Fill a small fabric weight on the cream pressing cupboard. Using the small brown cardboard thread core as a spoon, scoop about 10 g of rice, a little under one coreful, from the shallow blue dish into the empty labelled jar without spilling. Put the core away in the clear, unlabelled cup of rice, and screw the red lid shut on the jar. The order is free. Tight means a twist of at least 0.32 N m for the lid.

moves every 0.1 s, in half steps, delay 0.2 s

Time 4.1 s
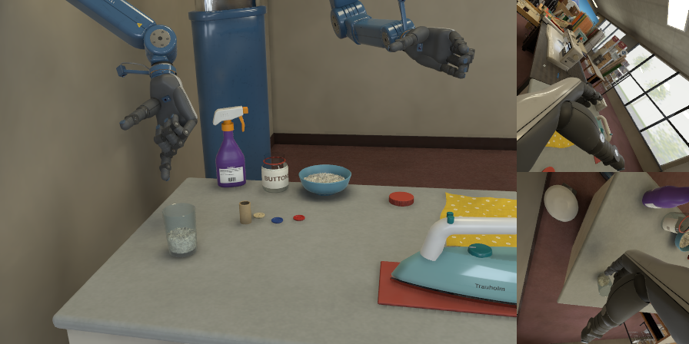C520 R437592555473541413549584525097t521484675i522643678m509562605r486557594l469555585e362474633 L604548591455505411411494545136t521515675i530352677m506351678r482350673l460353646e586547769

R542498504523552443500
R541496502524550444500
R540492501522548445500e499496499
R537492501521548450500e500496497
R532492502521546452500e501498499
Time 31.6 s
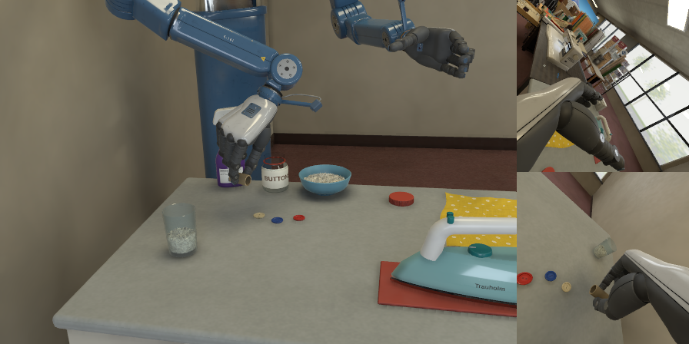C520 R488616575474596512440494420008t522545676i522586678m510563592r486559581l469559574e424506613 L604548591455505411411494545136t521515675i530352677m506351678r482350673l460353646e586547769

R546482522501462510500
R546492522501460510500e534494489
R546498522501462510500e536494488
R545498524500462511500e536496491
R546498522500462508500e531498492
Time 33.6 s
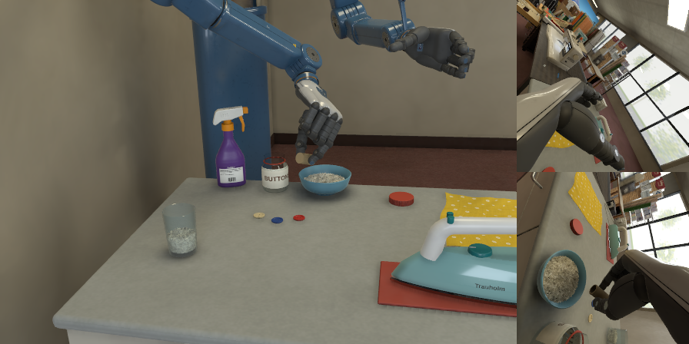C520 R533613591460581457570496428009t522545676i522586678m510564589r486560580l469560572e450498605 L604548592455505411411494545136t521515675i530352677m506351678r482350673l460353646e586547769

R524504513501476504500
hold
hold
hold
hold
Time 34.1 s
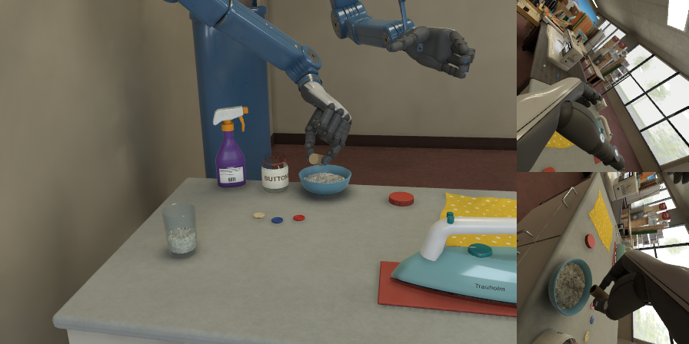C520 R538614594465580451581500441009t522545676i522586678m510564589r486560580l469560572e453496604 L604548592455505411411494545136t521515675i530352677m506351678r482350673l460353646e586547769

hold
R499500501
hold
hold
hold
R501510504512498492500
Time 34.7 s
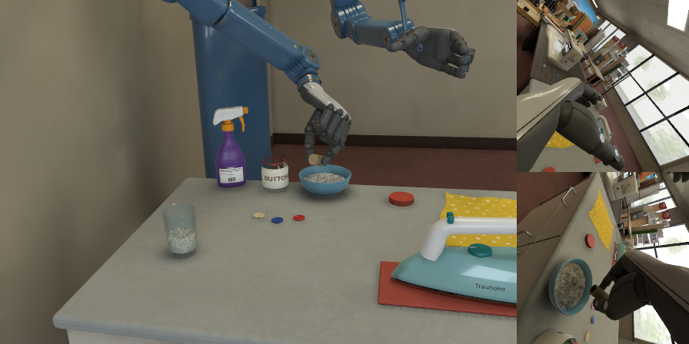C520 R538615593465580451581500441009t522545676i522586678m510564589r486560580l469560572e452496604 L604548592455505411411494545136t521515675i530352677m506351678r482350673l460353646e586547769

R503522509523498484500
R501530507530500479500
R500532506529500478500e463494496
R497532500522500485500
R490530493513500490500
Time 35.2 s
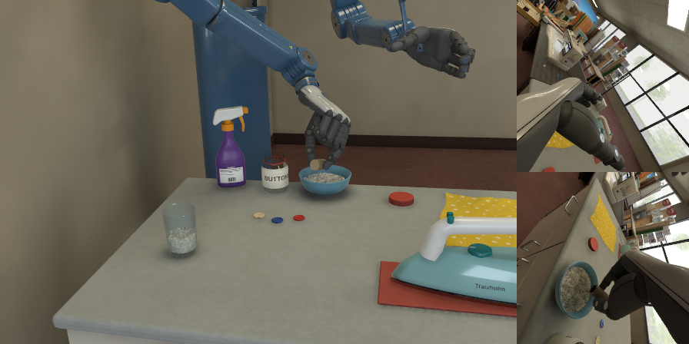C520 R540620595473589464581500442009t522545676i522586678m510564589r486560580l469560572e445496603 L604548592455505411411494545136t521515675i530352677m506351678r482350673l460353646e586547769

R483520480
R473510465
R468500455
R467498457e478484491
R479496473e487488493
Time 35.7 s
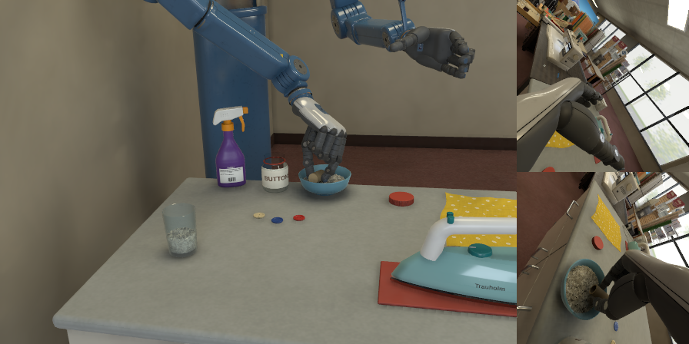C520 R537626592478593471581501442009t522545676i522586678m510564589r486560580l469560572e441496604 L604548592455505411411494545136t521515675i530352677m506351678r482350673l460353646e586547769

R490498490e499494496
hold
hold
hold
hold
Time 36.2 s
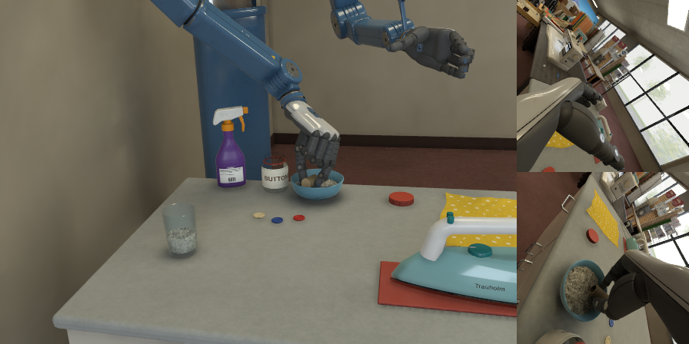C520 R533626586479593471581500442009t522545676i522586678m510564589r486560580l469560572e438493602 L604548591455505411411494545136t521515675i530352677m506351678r482350673l460353646e586548769

hold
hold
R500498503
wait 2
R500496506486500508500
R501496507473500518500
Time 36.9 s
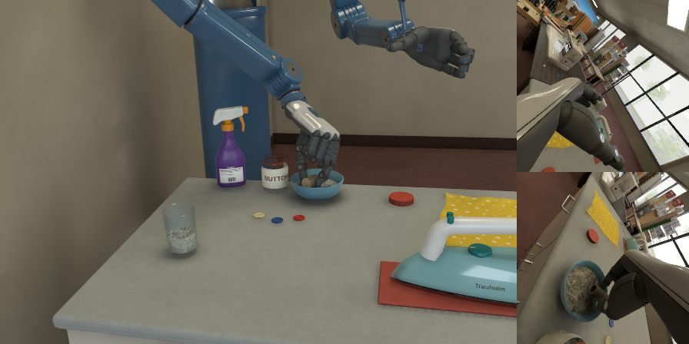C520 R533626586479593471581500442009t522545676i522586678m510564589r486560580l469560572e438493602 L604548592455505411411494545136t521515675i530352677m506351678r482350673l460353646e586548769

R504498513465498525500
R503498509464500526500e572530520
R503498509464500526500e574530523
R503500509465500525500e571534529
R504510510471500519500e563536531
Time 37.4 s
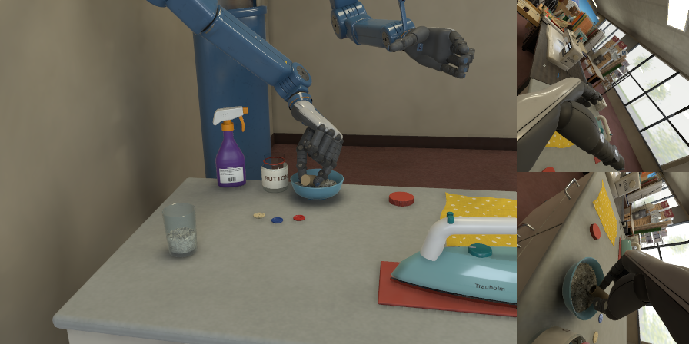C520 R532625586464578449582500442009t522545676i522586678m510564589r486560580l469560572e451500606 L604548592455505411411494545136t521515675i530352677m506351678r482350673l460353646e586547769

R507516516480500514500
R510518516
R509518519
R510518516501500499500
R510516516504500496500
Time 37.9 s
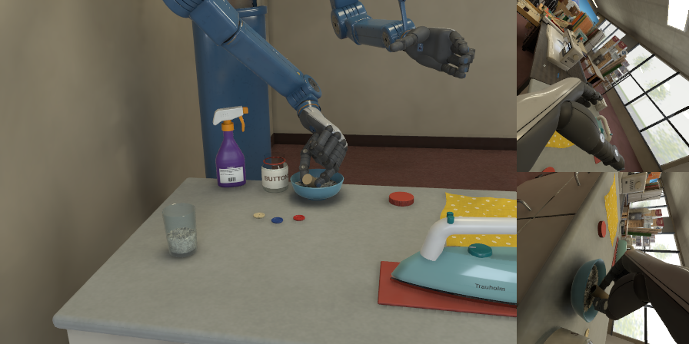C520 R534628588456566439581500442009t522545676i522586678m510564589r486560580l469560572e460506612 L604548592455505411411494545136t521515675i530352677m506351678r482350673l460353646e586548769

R505512511514500489500
R501506507524500482500
R497500500533500477500e448468469
R496500501535500475500
R497498500536500474500
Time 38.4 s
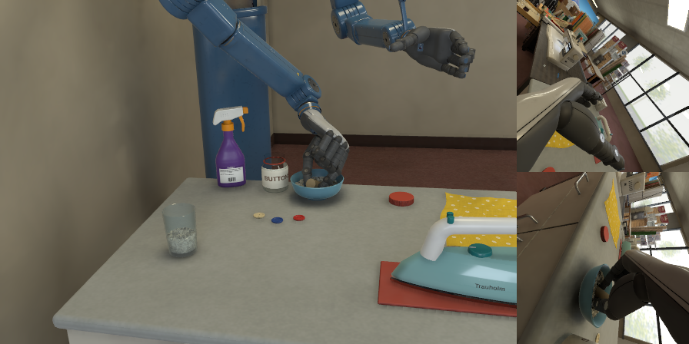C520 R536631591462575447581500442008t520545676i522586678m510564589r486560580l469560572e459507612 L604548592455505411411494545136t521515675i530352677m506351678r482350673l460353646e586548769

R496500501536500474500
R497498500536500474500e441470479
R497498500536500474500
R496496498536500474500
R494494497536500474500
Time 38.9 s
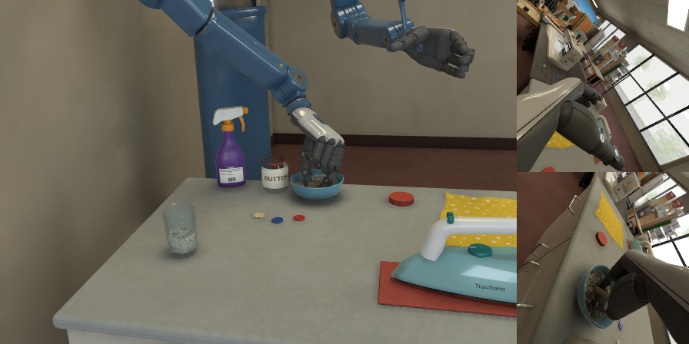C520 R536632592480594472581500442008t520545676i522586678m510564589r486560580l469560572e444500606 L604548592455505411411494545136t521515675i530352677m506351678r482350673l460353646e586547769

R493494496535500473500e452480493
R494494494535500473500
R494494494536500474500
R494494494536500474500
R494492494536500474500
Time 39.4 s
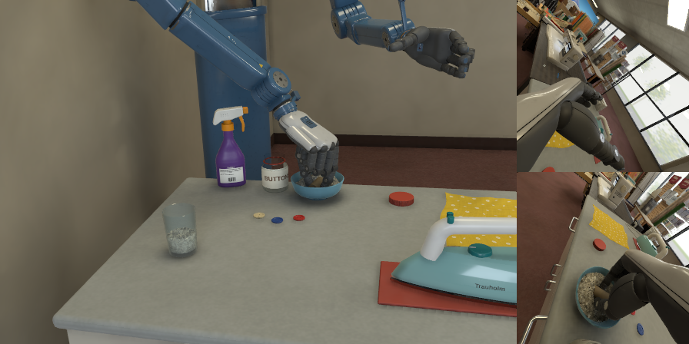C520 R537632592501600501582500442008t521545676i522586678m510564589r486560580l469560572e431494604 L604548592455505411411494545136t521515675i530352677m506351678r482350673l460353646e586547769

R493492493533500474500
R495492491533500474500
R492494494535502475500
R493494493535502475500
R493496493535500475500
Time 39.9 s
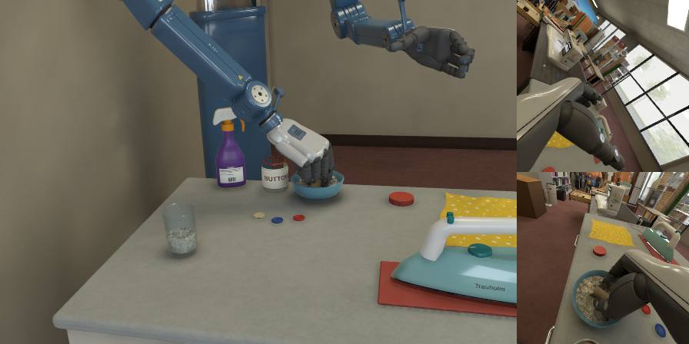C520 R536630592523592533582500442009t521545676i522586678m510564589r486560580l469560572e424494605 L604548592455505411411494545136t521515675i530352677m506351678r482350673l460353646e586547769

R496498493535500475500
R497498494533500477500
R497498500522500485500
hold
hold
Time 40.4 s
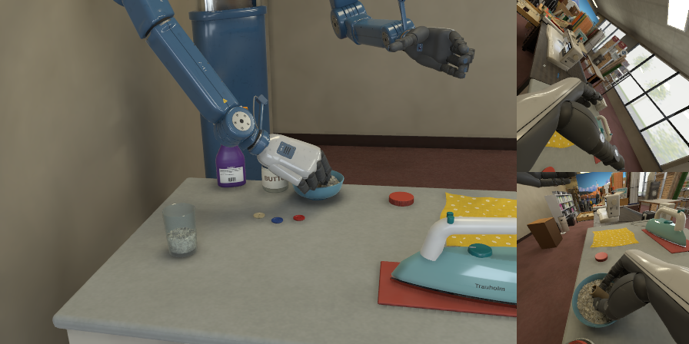C520 R536629591539574555582500443009t521545676i522586678m510564589r485560580l469560572e429498607 L604548591455505411411494545136t521515675i530352677m506351678r482350673l460353646e586547769

hold
hold
R501498504487502510500
R501496504474502519500
R501490504467502523500
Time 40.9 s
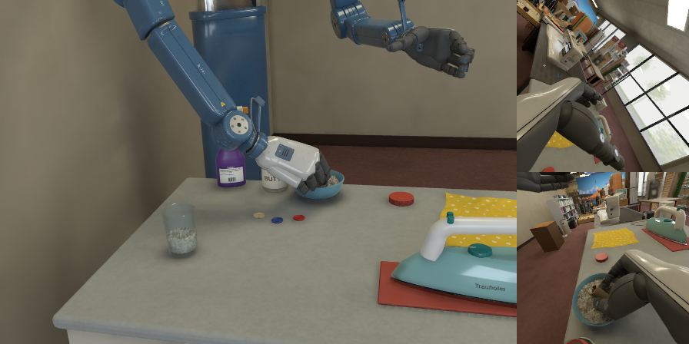C520 R536629591539573555582500442009t521545676i522586678m510564589r485560580l469560572e429499608 L604548592455505411411494545136t521515675i530352677m506351678r482350673l460353646e586547769

R501488504465500525500
R501490507465500525500
R503490506467500523500
R501494507467500523500
R504492504467498523500e524484485
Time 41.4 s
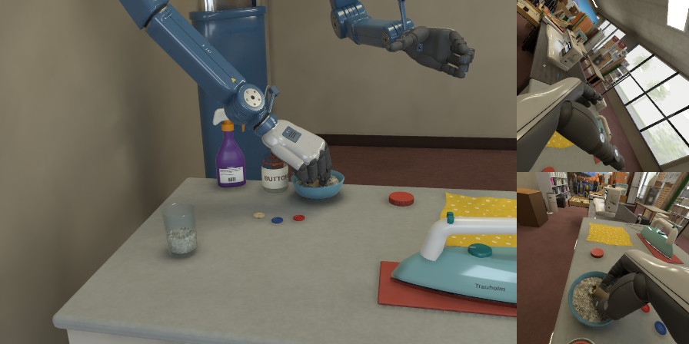C520 R535629590521594529581500441009t521545676i522586678m510564589r485560580l469560572e422492604 L604548592455505411411494545136t521515675i530352677m506351678r482350673l460353646e586547769

R504494507467498526500
R507496507465500525500
R507500513467500526500
R505500514467500526500
R507498513467498526500e560508496
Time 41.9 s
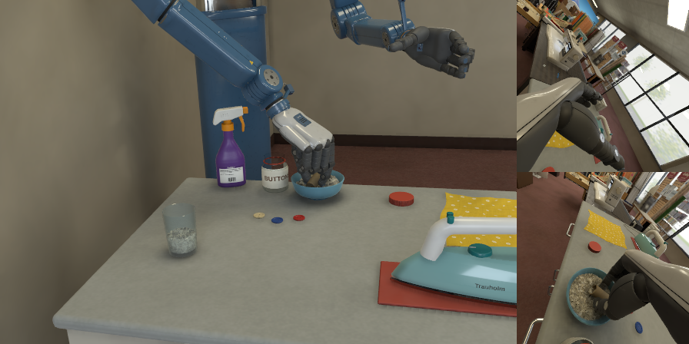C520 R535628590503600503581499441009t521545676i522586678m510564589r485560580l469560572e426490602 L604549591455505411411494545136t521515675i530352677m506351678r482350673l460353646e586547769

R505502514467498526500e564514500
R510506513467498523500e569520506
R510512516471500522500
R509520519474500519500
R511524520480500517500
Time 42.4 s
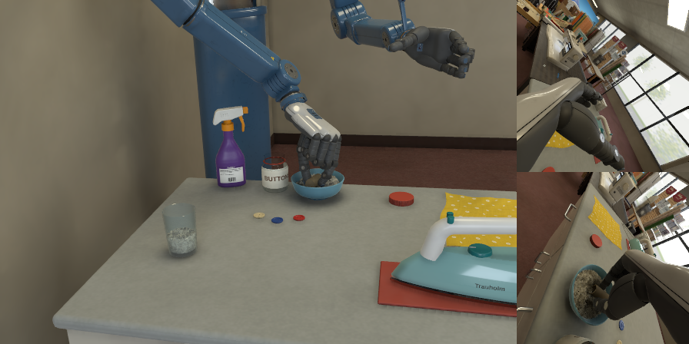C520 R535628590483595476581499441009t521545676i522586678m510564589r485560580l469560572e438493602 L604548592455505411411494545136t521515675i530352677m506351678r482350673l460353646e586547769

R512520522493500507500
R514514520506500497500
R509508519516500488500
R509506519524498482500e478492494
R505502514529500478500e466486491
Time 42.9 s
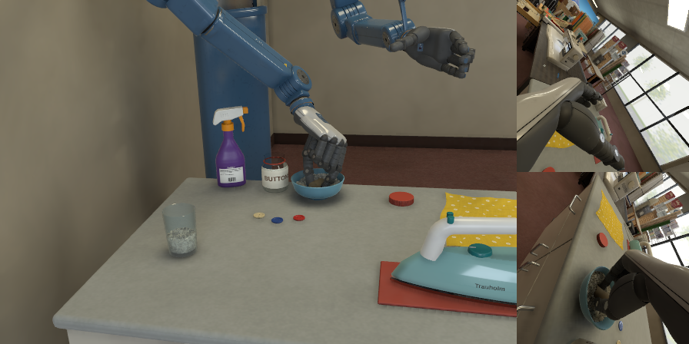C520 R538632594477592469581500441008t520545676i522586678m510564589r485560580l469560572e447499606 L604548592455505411411494545136t521515675i530352677m506351678r482350673l460353646e586547769

R504502510533500477500
R501500507535500475500
R498498504536500474500
R496496501536500474500
R497494500536500474500
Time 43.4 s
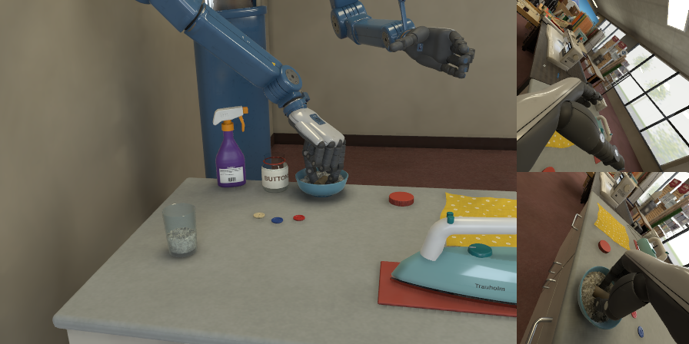C520 R541633598496600496581500441008t520545676i522586678m510564589r485560580l469560572e436496604 L604548592455505411411494545136t521515675i530352677m506351678r482350673l460353646e586547769

R496492496535500473500
R493492496535500473500
R493490496533502474500
R493490496535502475500
R493490493535500475500
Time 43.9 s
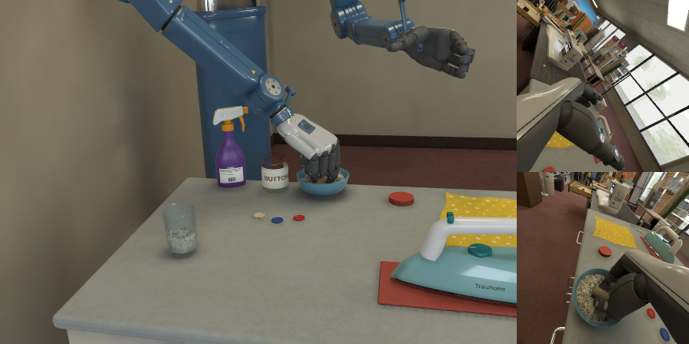C520 R541631599516596522581500442008t521545676i522586678m510564589r485560580l469560572e428495605 L604548592455505411411494545136t521515675i530352677m506351678r482350673l460353646e586547769

R495490491535500475500
R495490491533502474500
R492486494532502475500e505526517
R472458497520502486500e476494501
R455428499509504497500e442450483
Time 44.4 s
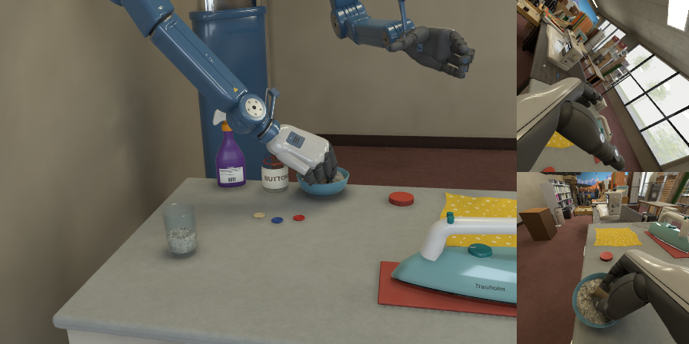C520 R540628598536579550581500441008t521545676i522586678m510564589r485560580l469560572e426499608 L604549591455505411411494545136t521515675i530352677m506351678r482350673l460353646e586547769

R441410499503506503500
R432416504503504503500
R425432503504504504500
R418450501503504506500
R409472501503506506500
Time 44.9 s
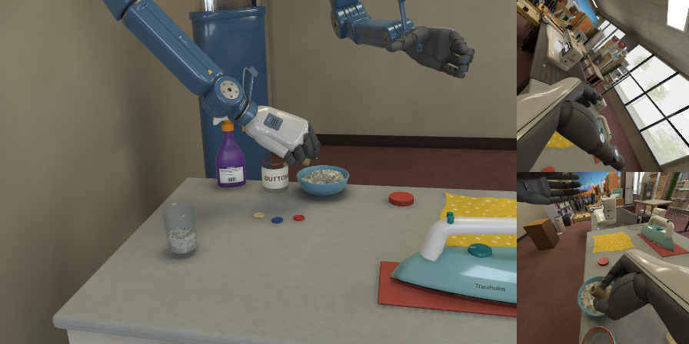C520 R528611597538576552579502439008t521545676i522586678m510564589r485560580l469560572e411487605 L604548592455505411411494545136t521515675i530352677m506351678r482350673l460353646e586547769

R404486501503506506500
R402494502504506507500
R409494501503504506500
R443494502503502503500
R476498504 L501498504
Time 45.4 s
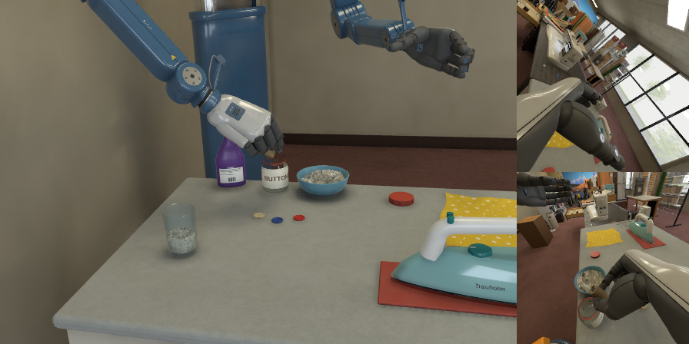C520 R505606597537577551575507434008t521545676i522586678m510564589r485560580l469560572e393475608 L604548591455505411411494545136t521515675i530352677m506351678r482350673l460353646e586547769

R501498504501500501500
hold
hold
hold
hold
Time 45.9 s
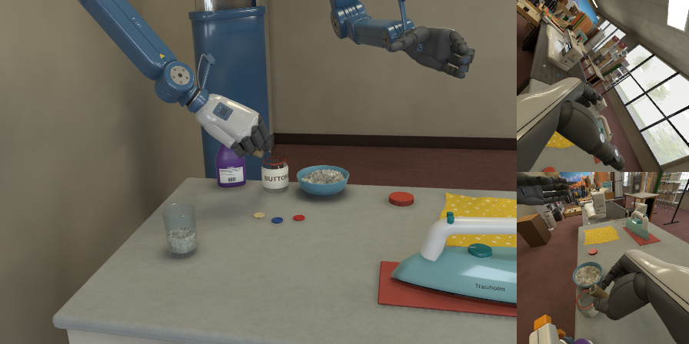C520 R500606597537577552574509434008t521545676i522586678m510564589r485560580l469560572e389473609 L604549592455505411411494545136t521515675i530352677m506351678r482350673l460353646e586547769

hold
R500498503
hold
hold
R508498512496496510500
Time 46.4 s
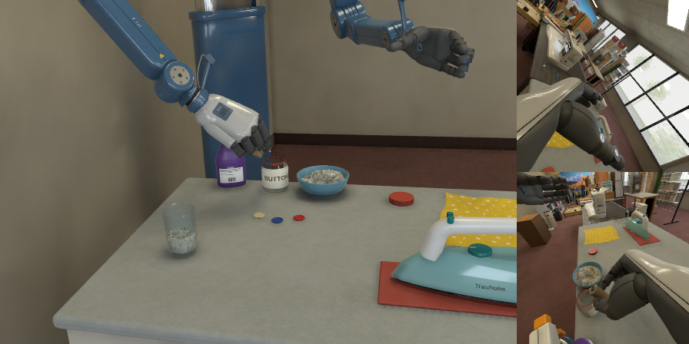C520 R500606597537577552574509434008t521545676i522586678m510564589r485560580l469560572e389473609 L604548592455505411411494545136t521515675i530352677m506351678r482350673l460353646e586547769

R514500520492492521500
R519500523488490528500
R518500522487490529500
R517500520487490529500
R515498519487492532500
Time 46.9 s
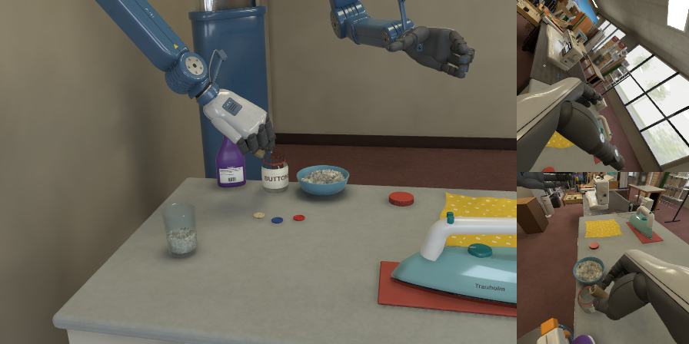C520 R502607600524584549575515436008t521545676i522586678m510564589r485560580l469560572e395467603 L604548592455505411411494545136t521515675i530352677m506351678r482350673l460353646e586547769

R512498516484492535500
R511494509481492535500e614446457
R508496509481494535500e590464472
R505496511482496536500e585478479
R508496512482496536500e597478480
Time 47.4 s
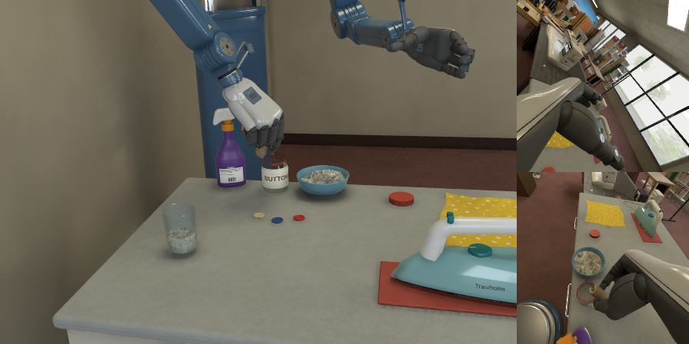C520 R503608601499593537573527437008t521545676i522586678m510564589r485560580l469560572e418452591 L604549591455505411411494545136t521515675i530352677m506351678r482350673l460353646e586547769

R511498512479494536500e598488484 L500498503
R512498510479494536500e595500489
R512498513479496536500e586512495
R511498512478498535500e579522499 L501498504
R510500513474498533500e576538505
